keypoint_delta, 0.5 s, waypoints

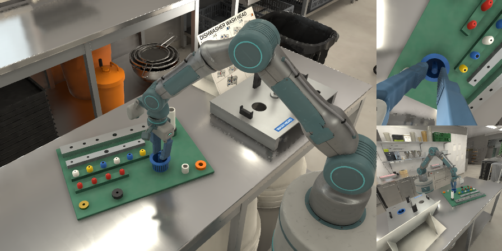R -102 954 1000, -4 100 5, -69 -7 72, 26. Base. Camera 1041, 0 64 77, 100 -1 0

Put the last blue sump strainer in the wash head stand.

R502514497500501501500501500
